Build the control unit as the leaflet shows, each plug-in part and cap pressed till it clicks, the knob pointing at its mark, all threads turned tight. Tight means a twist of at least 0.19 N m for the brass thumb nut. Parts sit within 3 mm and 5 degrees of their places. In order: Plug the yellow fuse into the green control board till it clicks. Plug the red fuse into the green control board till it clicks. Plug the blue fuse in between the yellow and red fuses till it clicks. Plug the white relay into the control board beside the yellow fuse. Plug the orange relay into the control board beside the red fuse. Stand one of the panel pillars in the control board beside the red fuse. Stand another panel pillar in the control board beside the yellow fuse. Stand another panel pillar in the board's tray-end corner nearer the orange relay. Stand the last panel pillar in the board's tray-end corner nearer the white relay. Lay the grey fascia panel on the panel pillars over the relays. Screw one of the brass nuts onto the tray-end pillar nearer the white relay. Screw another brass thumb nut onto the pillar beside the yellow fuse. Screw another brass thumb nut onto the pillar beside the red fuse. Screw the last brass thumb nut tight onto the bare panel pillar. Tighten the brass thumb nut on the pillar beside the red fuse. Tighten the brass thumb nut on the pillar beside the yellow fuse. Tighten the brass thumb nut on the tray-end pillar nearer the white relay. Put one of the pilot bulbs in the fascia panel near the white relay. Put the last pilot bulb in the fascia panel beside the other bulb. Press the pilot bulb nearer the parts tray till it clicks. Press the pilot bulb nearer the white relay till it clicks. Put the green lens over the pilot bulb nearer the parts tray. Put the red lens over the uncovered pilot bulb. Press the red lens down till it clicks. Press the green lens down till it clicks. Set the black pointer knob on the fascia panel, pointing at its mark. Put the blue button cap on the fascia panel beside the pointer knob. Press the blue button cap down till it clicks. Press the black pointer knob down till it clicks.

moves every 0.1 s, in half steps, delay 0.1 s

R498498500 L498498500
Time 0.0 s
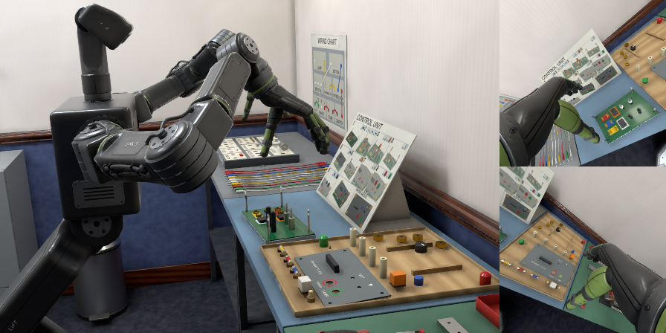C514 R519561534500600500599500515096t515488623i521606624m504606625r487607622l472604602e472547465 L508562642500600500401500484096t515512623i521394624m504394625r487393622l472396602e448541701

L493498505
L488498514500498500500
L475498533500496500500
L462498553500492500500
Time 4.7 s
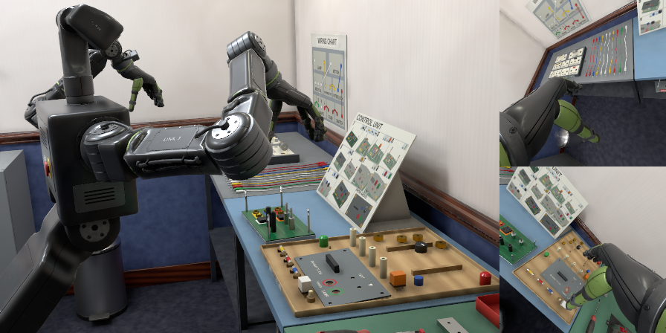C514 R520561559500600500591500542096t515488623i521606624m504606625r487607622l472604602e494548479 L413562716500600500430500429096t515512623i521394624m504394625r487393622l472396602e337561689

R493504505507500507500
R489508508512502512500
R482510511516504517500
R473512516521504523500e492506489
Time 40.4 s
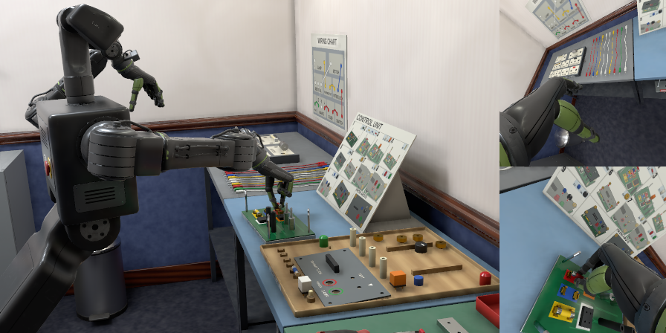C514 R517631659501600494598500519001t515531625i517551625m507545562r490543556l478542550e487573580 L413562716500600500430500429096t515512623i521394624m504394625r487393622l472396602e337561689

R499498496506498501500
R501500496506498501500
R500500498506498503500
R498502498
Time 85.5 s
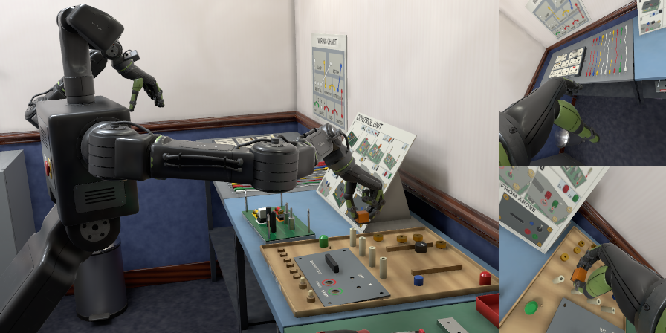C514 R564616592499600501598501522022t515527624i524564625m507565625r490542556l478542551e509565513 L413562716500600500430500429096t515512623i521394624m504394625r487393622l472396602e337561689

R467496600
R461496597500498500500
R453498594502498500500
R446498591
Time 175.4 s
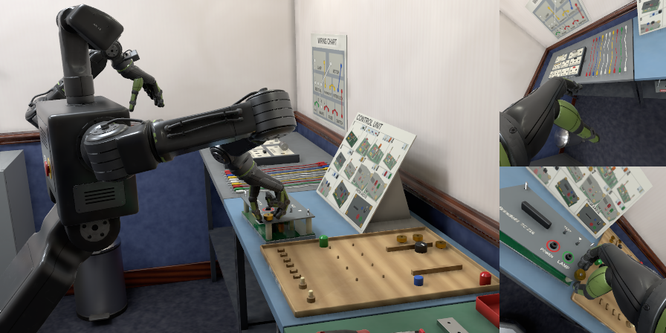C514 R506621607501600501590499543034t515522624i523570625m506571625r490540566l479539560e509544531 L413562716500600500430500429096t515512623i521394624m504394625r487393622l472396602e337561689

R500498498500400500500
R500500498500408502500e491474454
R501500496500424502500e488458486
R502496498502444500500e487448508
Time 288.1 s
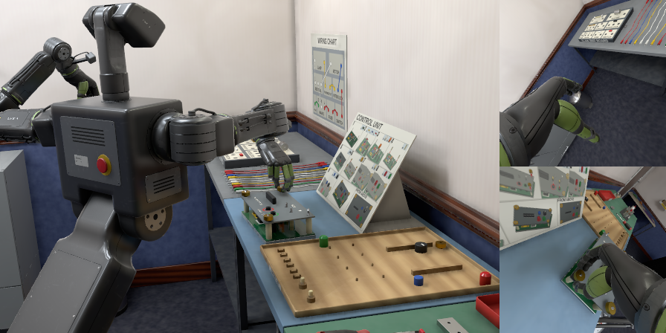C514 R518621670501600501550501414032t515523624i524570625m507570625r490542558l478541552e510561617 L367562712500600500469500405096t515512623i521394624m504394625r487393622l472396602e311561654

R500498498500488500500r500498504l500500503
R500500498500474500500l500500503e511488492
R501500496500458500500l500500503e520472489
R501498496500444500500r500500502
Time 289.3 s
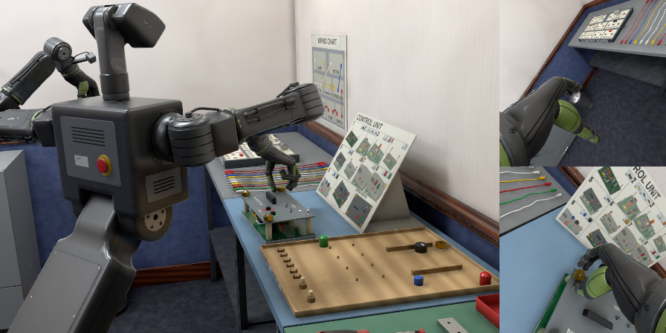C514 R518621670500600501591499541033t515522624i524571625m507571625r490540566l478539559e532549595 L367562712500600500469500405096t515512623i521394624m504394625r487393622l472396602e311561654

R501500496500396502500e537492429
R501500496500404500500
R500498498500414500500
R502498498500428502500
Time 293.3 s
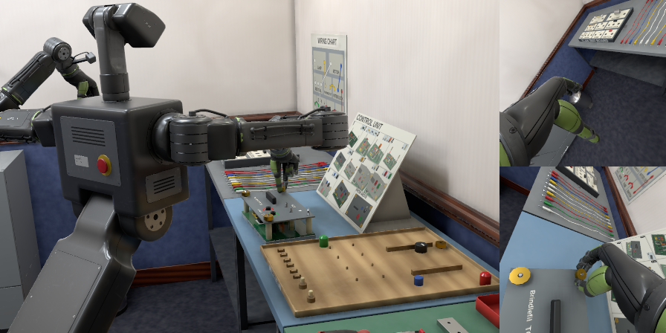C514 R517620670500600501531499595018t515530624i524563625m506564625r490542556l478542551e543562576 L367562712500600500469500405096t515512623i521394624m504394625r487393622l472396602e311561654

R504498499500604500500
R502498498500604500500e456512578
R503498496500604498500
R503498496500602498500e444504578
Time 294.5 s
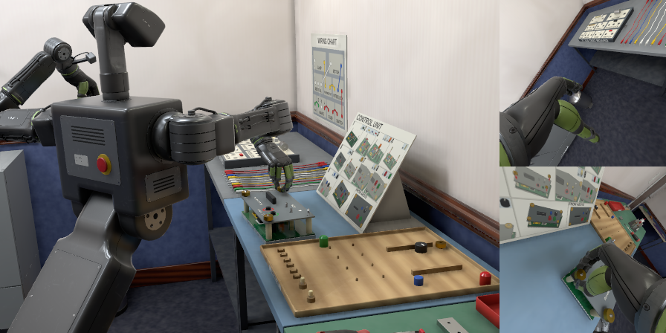C514 R518621670501600501559501419018t515529624i523563625m506563625r490543556l478542551e512561616 L367562712500600499469499405096t515512623i521394624m504394625r487393622l472396602e311560654

hold
hold
hold
Rt500508498i500497499m500497499
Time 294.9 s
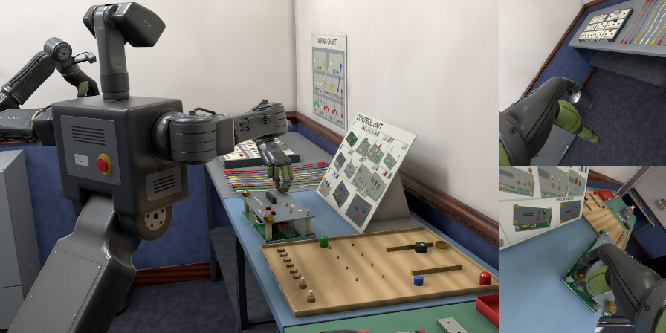C514 R518621670501600501550500413019t515529624i523563625m506563625r490543556l478542551e510562617 L367562712500600500469500405096t515512623i521394624m504394625r487393622l472396602e311560654

Rt500501500i500499500m500499500
Rt500498500i500502500m500502500
Rt500496500i500504500m500504500
Rt500494500i500507500m500507500r500499502l500499501
Rr500497503l500499504
Rt500497500m500504500r500499505l500499503
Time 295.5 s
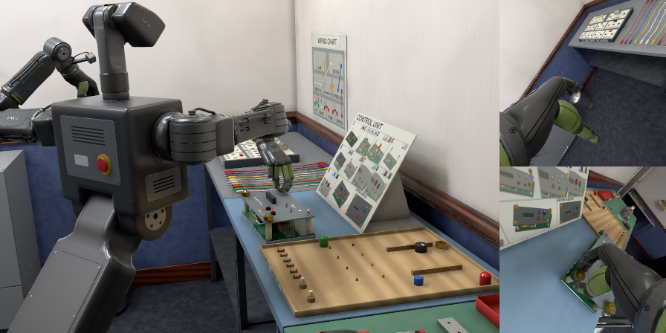C514 R518621670501600501550500414029t515524625i523568625m506568625r490542557l478541552e510562617 L367562712500600500469500405096t515512623i521394624m504394625r487393622l472396602e311560654

Rr500499503l501499505
R501500496500492500500t500501500r500501505l500500503
R501500496500476500500r500499505l500500503e511486496
R500498498500460500500r500499505l500500502e520472489
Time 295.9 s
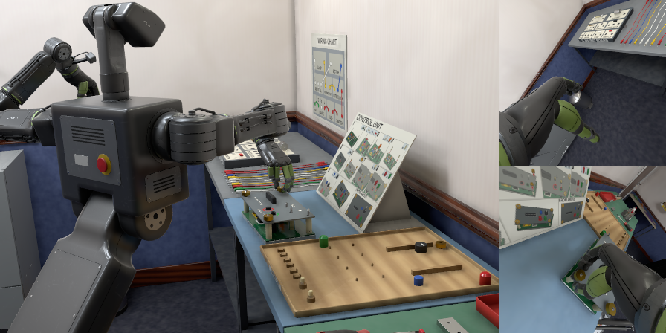C514 R518621670501600501554500416033t515522625i523570625m507571625r490541562l478540557e510562617 L367562712500600499469499405096t515512623i521394624m504394625r487393622l472396602e311560654

R500498498500446500500
R501498496500430500500e537468471
R501498496500410500500l501499501
R501498496500400502500
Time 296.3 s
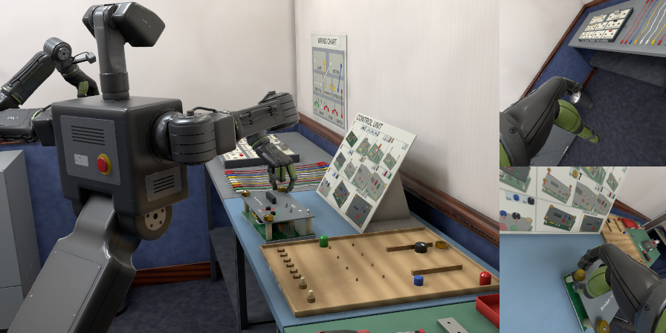C514 R518621670501600501586500449033t515523625i523570625m507571625r490540566l478540558e516556613 L367562712500600500469500405096t515512623i521394624m504394625r487393622l472396602e311560654

R501500496500396502500
R500498498500394500500
R500498498500394500500
R498498498498396500500e549482429
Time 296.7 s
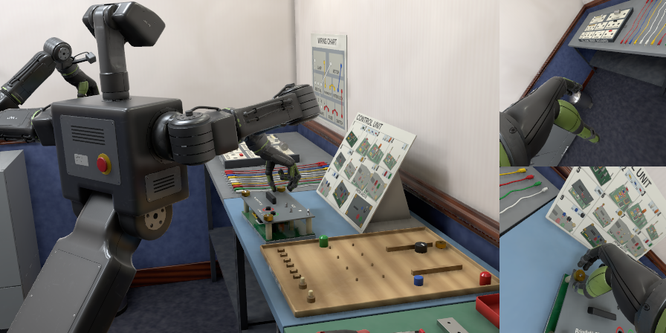C514 R518621670501600502597499525033t515523625i523570625m507571625r490540566l479539559e528550601 L367562712500600500469500405096t515512623i521394624m504394625r487393622l472396602e311560654

R499500496498394500500
R499498496500396502500e542492423
R503500496500396502500
R502500498500406502500
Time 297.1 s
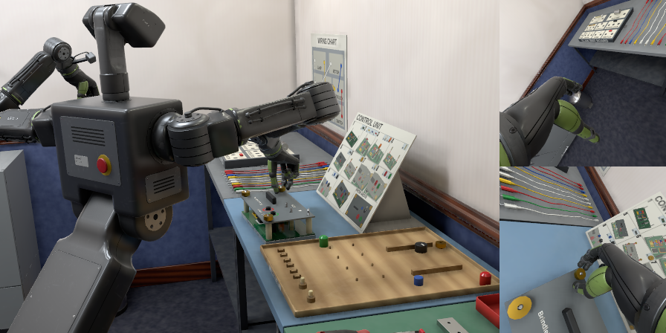C514 R517621669501600501551499586032t515523625i523570625m507571625r490540566l479539559e538547585 L367562712500600500469500405096t515512623i521394624m504394625r487393622l472396602e311561654

R502500498500426502500e510492471
R502500498500438502500t499499500
R502500498500442502500
R502500500500444502500
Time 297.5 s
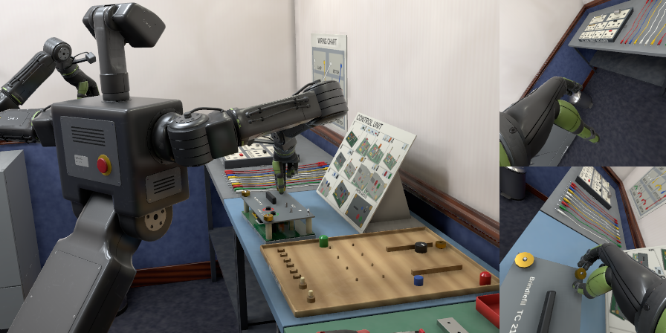C514 R517621669500600501498499600032t515523625i523570625m507571625r490540566l479539559e541546577 L367562712500600500469500405096t515512623i521394624m504394625r487393622l472396602e311561654

R502498500500442500500e509550491
R500498498500440500500e509574491
R501498496500438500500e502576502
R500500498500426500500e489584521 Le501506504
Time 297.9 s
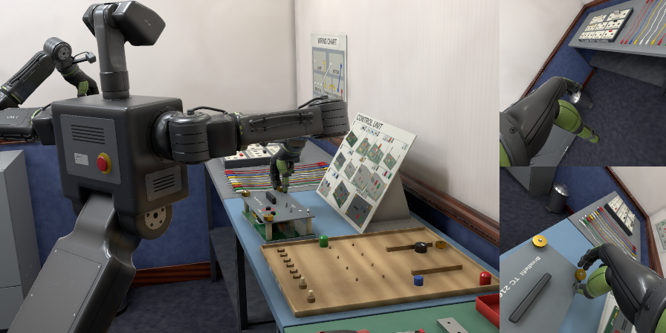C514 R518621670500600501457500590033t515523625i523570625m507571625r490540566l479539559e543555576 L367562712500600500469500405096t515512623i521394624m504394625r487393622l472396602e311560653

R498496498502414500500e478576541
R500496498502404502500
R502500498500398500500
R500496500500404500500
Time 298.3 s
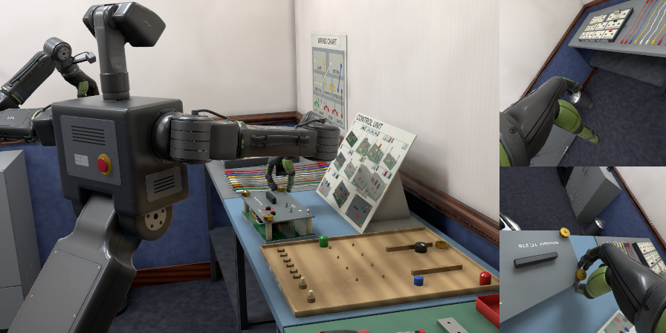C514 R518621670500600501411499546033t515523625i523570625m507571625r490540566l479539559e539570584 L367562712500600500469500405096t515512623i521394624m504394625r487393622l472396602e311560654

R498494498500422500500
R500494498500452498500
R503496496500480498500
hold
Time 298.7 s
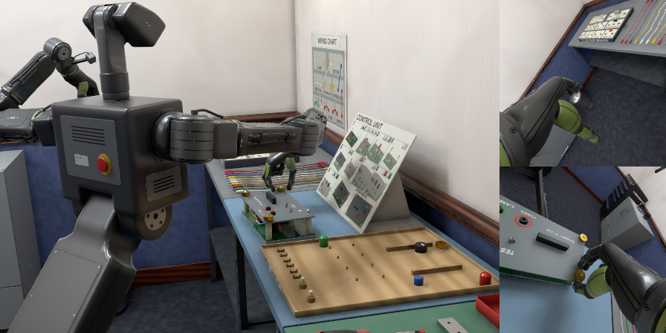C514 R518620670500600501400500500033t515523625i523570625m507571625r490540566l479539559e528569600 L366562712500600499469499405096t515512623i521394624m504394625r487393622l472396602e311560654

Rt500503500i500498500m500498500
Rt500506500i500490500m500490500
Rm500490500
Rt500505500i500495500m500495500
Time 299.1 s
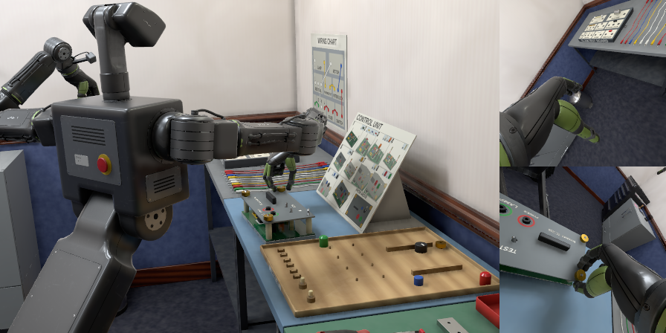C514 R518621669500600501400500500024t515526625i524565626m507565626r490540566l479539559e528569601 L367562712500600500469500405096t515512623i521394624m504394625r487393622l472396602e311560654

R500498498t500502500i500497500m500500499
Rt501506498i500498499m500497498r500500499
Rt501512496i499494498m499493497r500500497l500500498
Rt501514496i499494498m499492497
Rt501511497m499493498r500500497l501500497
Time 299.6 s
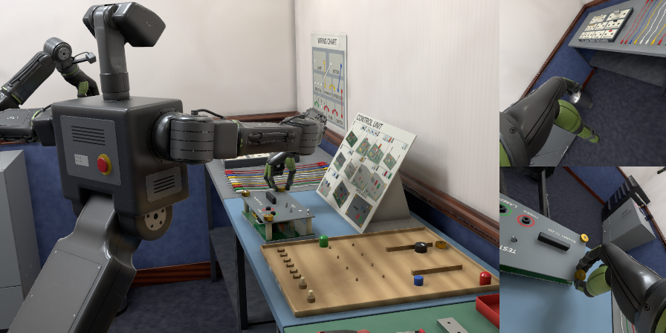C514 R518621670500600501400500500018t515529624i524561625m506564625r490540565l479539558e528569601 L367562712500600500469500405096t515512623i521394624m504394625r487393622l472396602e311560654

R500498498500518500500m500493498r500500497e515496482
R500498498500544498500r500500497l501501498
R501500496500570498500t501512497r500500497l500500498
R501500496502590500500t501513496i499494498r500500497l500500498
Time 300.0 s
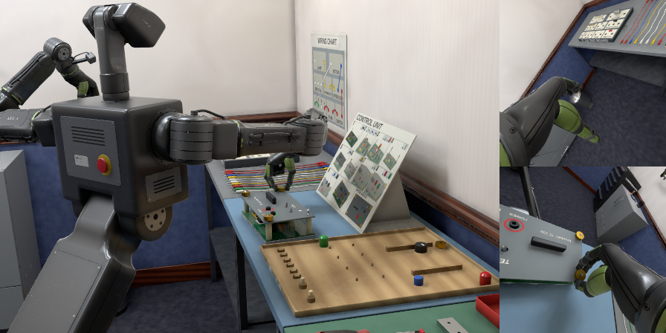C514 R518621670501600501402501521018t515529624i524561625m506563625r490540561l479540555e531569596 L367562712500600499469499405096t515512623i521394624m504394625r487393622l472396602e311561654

R501500496502596500500t501514496m500492497l500500498e547492414
R501502496500594500500t502516496i498493498r500501497l500501498
R501502496500588500500m500491497l500501498e526462445
R503502496502578500500
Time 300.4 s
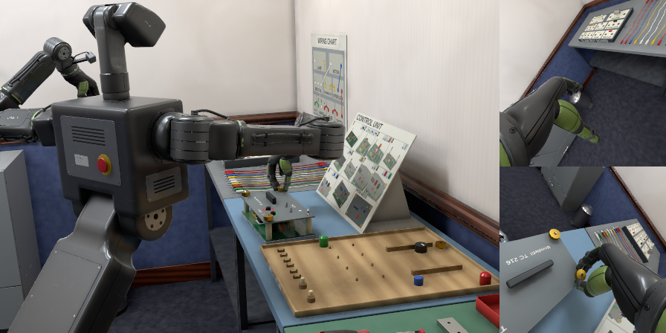C514 R518620670500600501438500579017t514530624i524561625m506563625r490540558l479540553e541568579 L367562712500600500469500405096t515512623i521394624m504394625r487393622l472396602e311560654

R503502496502572500500i499492497r499501499l500501499
R503502496500570498500
R503504496498570498500e500498498
R503504496498572498500m499490496r500502499l500501499
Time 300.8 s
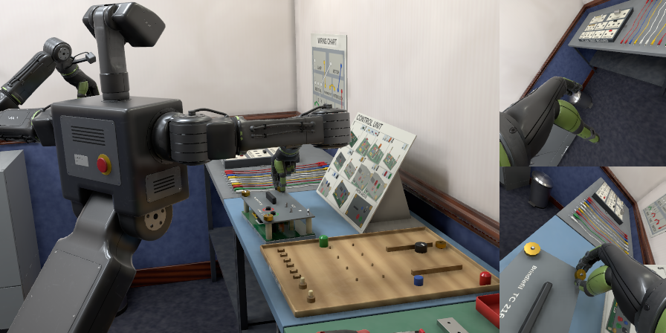C514 R517620670500600502486498599017t514530624i524561625m507564626r490541557l478541551e544560573 L367562712500600499469500405096t515512623i521394624m504394625r487393622l472396602e311560654

R503502496500578498500
R505502497500586498500
R505502497500594498500
R505500497500600498500e469510568
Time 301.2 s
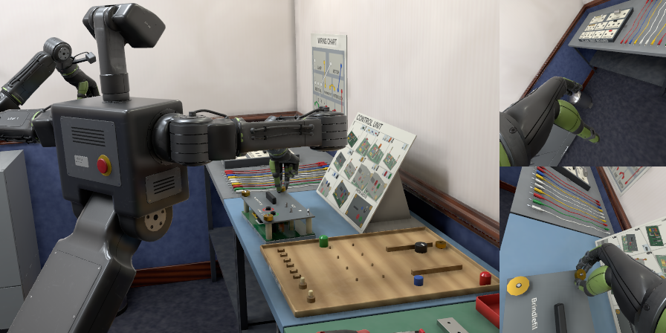C514 R517620670500600502544499590017t515531624i524561625m506563625r490543556l478542551e542562577 L367562712500600500469500405096t515512623i521394624m504394625r487393622l472396602e311561654

R503500496500602498500
R503500496500604498500e453510582
R503500496500604500500t501513496m500492497
R503498496498604500500t501515495e442506578
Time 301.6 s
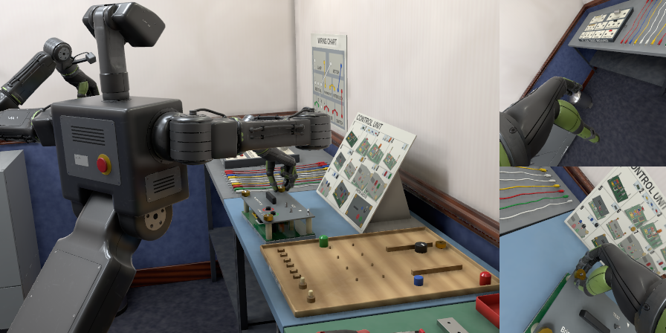C514 R517621670500600502593499536017t516530624i524561625m506562625r490543556l478542551e535565592 L367562712500600499469500405096t515512623i521394624m504394625r487393622l472396602e311560654

R503500496498604500500e438472578
R501500496500602498500t501514496i498492498m500493497e434450575
R501496496500596498500e438462559
R501496496500580500500t501516496m500492497e449482545
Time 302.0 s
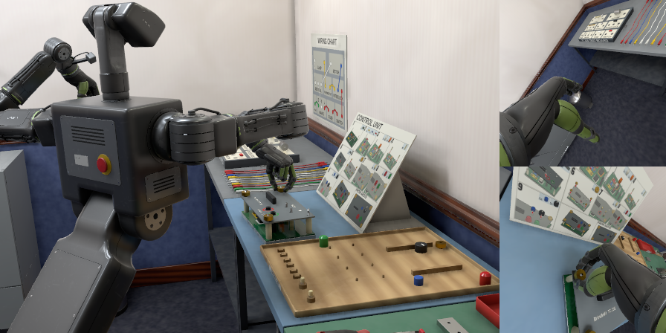C514 R518621670500600502592500461017t515530624i524561625m506562625r490543556l478542551e523560607 L367562712500600500469500405096t515512623i521394624m504394625r487393622l472396602e311560654

R501498496500558500500t502516495i498492497e463494531
R501498496500530500500
hold
hold
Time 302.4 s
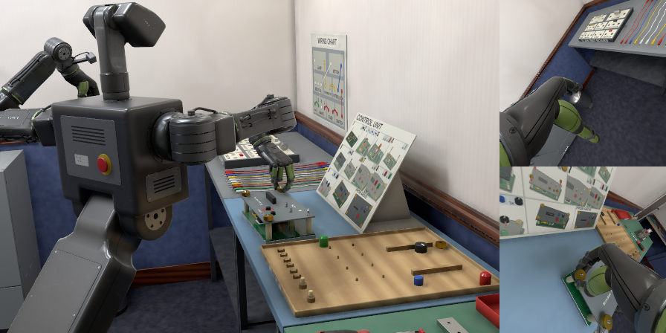C514 R518621670501600501573500431017t513529624i524560625m506562625r490543556l478542551e515558614 L367562712500600499469499405096t515512623i521394624m504394625r487393622l472396602e311560654

hold
Rt503510498i499496499m500495498
Rt500502500i500499500m500499500
Rt500498500i500502500m500502500
R499498496t500496500i500504500m500504500
Rt500493500i500509500m500509500r500499501l500499501
Rt501493500i499510500m500507500r500500503
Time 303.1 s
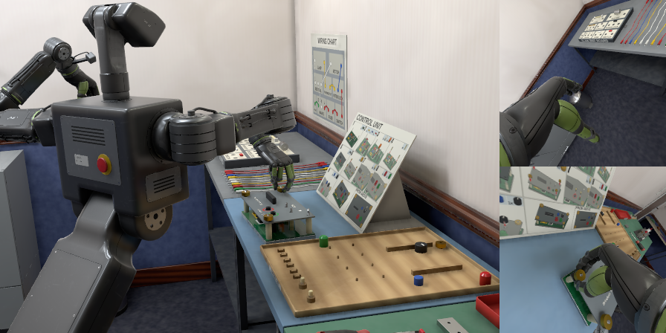C514 R518621670501600501573500431022t513527624i525563625m506564625r490543556l478542551e514558614 L367562712500600500469500405096t515512623i521394624m504394625r487393622l472396602e311560654

Rt502497500i499507500r500499504l501498505
Ri499502500r500500505l501499504
R502492498r500498506l501499506
R500480498r500500503e498482500
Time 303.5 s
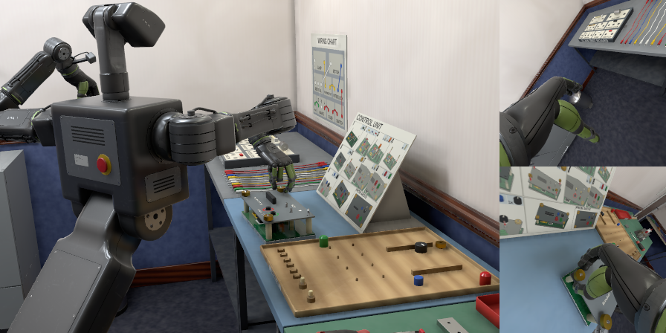C514 R518621670500600501573500431035t515522624i524572625m506571626r490542560l478540555e515558614 L367562712500600500469500405096t515512623i521394624m504394625r487393622l472396602e311560654

R500468498r500500502l500499504e496466501
R500464498r500500502l500500502e496466499
R500470498l500500501e496474499
R501484496e498490502
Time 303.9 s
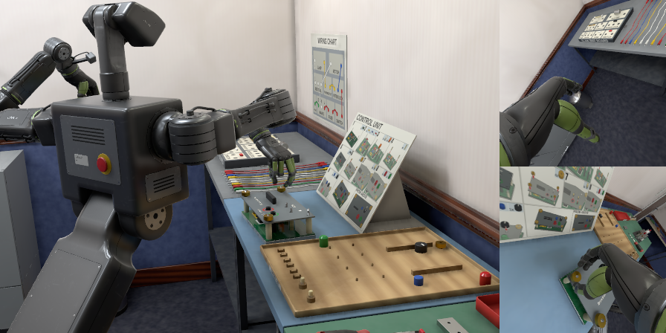C514 R518617670501600501573500432034t515522624i523571625m506571626r490542564l479539559e514553614 L367562712500600500469500405096t515512623i521394624m504394625r487393622l472396602e311560654

Rr500499501
hold
R500498498
hold
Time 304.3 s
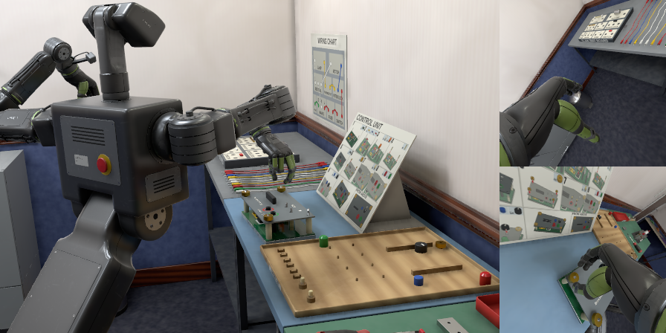C514 R518614670500600501573500432034t515522624i523571625m506571626r490540566l478539559e514551614 L367562712500600500469500405096t515512623i521394624m504394625r487393622l472396602e311560654

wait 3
R500498498i500501500
Rt500494501i499508502m499493495
Rt500483502i497520502m499481482
Rt500472500i494528500m500473462
Rt500472498i494526497m500483460
